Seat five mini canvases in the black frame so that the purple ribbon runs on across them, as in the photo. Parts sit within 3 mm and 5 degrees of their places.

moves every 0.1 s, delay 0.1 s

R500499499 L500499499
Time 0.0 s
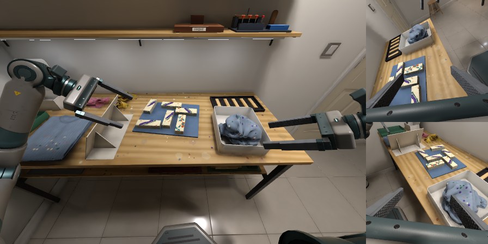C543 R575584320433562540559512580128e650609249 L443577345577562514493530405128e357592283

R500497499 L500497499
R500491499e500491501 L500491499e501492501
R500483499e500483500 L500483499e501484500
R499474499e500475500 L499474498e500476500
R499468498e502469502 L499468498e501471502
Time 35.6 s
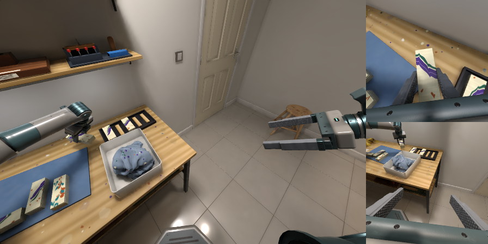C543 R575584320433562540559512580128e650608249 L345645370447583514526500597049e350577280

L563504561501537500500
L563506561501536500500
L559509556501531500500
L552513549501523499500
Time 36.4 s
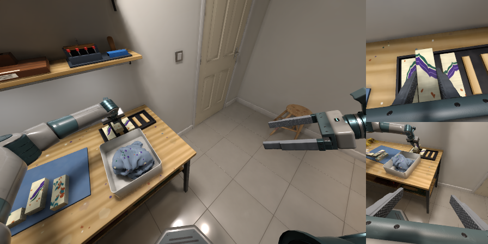C543 R575584320433562540559513580128e650608249 L380652403464583541575500566049e366582299

hold
hold
L499499499
hold
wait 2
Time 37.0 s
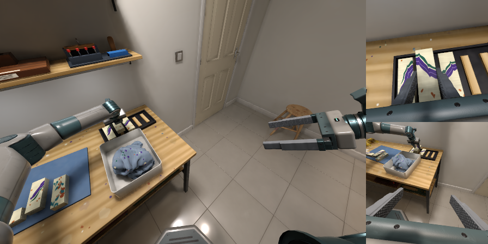C543 R575584320433562540559513580128e650608249 L381653404464583542575500566049e368583300

hold
L499499499
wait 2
L499503498
L499508498500501500500e502501502
L499513498
L499515499
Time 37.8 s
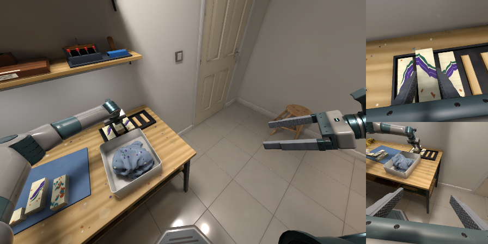C543 R575584320433562540559513580128e650608249 L381655404464583542575500566049e368584300

L500515499
L500515499
L500513499
L500511499
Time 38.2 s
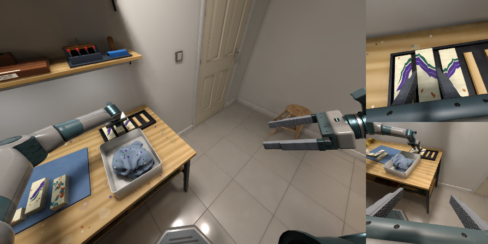C543 R575584320433562540559513580128e650608249 L381660404464583542576500565049e369586300

L500509499
L499508499
hold
hold
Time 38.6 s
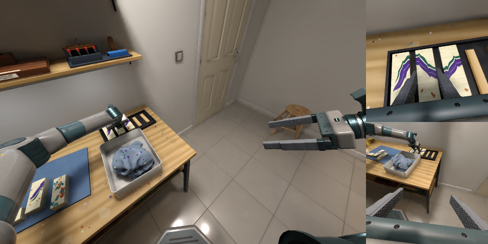C543 R575584320433562540559512580128e650608249 L381663404464583542576500565050e370587300

L499502499
hold
hold
L499499499500500500500
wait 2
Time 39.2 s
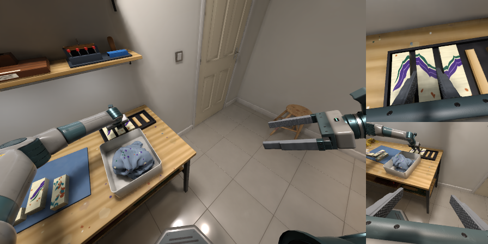C543 R575584320433562540559513580128e650608249 L381663404464583543576500565049e370588300

hold
hold
L500499499
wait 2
L500499499500500500510
L500499499500500500507
hold
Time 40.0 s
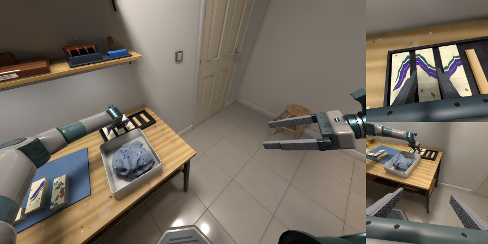C543 R575584320433562540559512580128e650608249 L381663404464583543576500565057e370588300

hold
L499498499
L499496499
L499491499500500499500
L499482499
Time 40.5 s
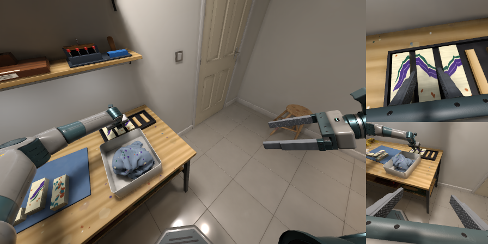C543 R575584320433562540559513580128e650608249 L381663404463583542576500565056e370587300

L496474496
L487470485500502500500
L474471471499505500500
L461477456499510499500
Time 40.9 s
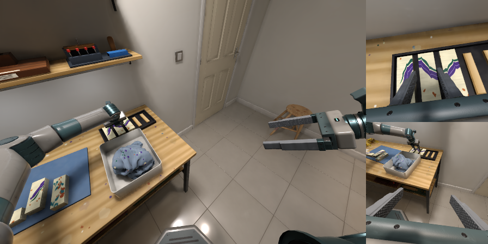C543 R575584320433562540559513580128e650608249 L378655401464583543577500564056e363583295

L454482446499516499510
L451487440498522498500
L452490437498526499500
L454492436498528499500
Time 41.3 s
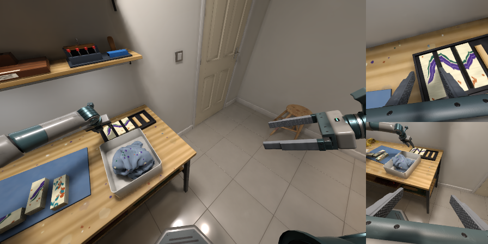C543 R575584320433562540559513580128e650608249 L363649384474584548588500548066e345576272

L456494434498528499500
L458495432497528498500
L459495431497528498500
L461496431498528499500
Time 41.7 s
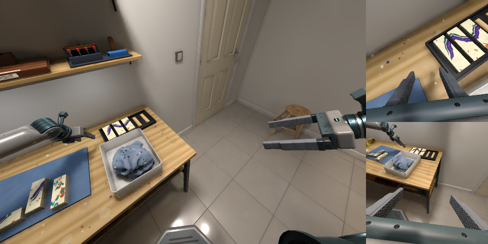C543 R575584320433562540559513580128e650608250 L350647365489585551598500521066e336569251

L462497431498528499500
L464497431498528500500
L465498430498527500500
L467498428498527500500
